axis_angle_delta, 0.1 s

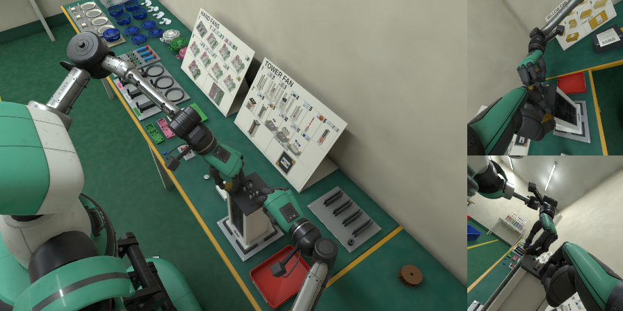R 481 -143 241, 1 71 -70, 0 70 71, 0, tips 21 44 80, 17 48 124, 6 43 75, -10 40 66, -22 39 59. L 435 -59 252, 2 1 -100, -54 84 0, 12, tips 21 -33 124, 23 -59 125, 6 -61 125, -10 -41 57, -22 -41 51. Base. Camera 214 -475 985, 31 53 -79, 84 -55 -4

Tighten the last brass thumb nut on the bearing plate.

right position: 0.0 0.0 -0.6; rotation: -0.72 0.65 0.23 0.4; thumb: 0.0 0.0 0.0; index: 0.0 -0.7 -0.3; middle: 0.0 0.0 0.0; ring: 0.0 0.0 0.0; little: 0.0 0.0 0.0
left position: 0.3 0.0 0.0; rotation: -0.04 0.04 -1.00 12.0; gripper: 0.0; thumb: -1.0 -2.7 -1.1; index: -0.2 1.1 -0.4; middle: 0.0 1.1 -0.5; ring: 0.0 -0.2 -0.1; little: 0.0 -0.1 0.0
base: 0.0 0.0 0.0
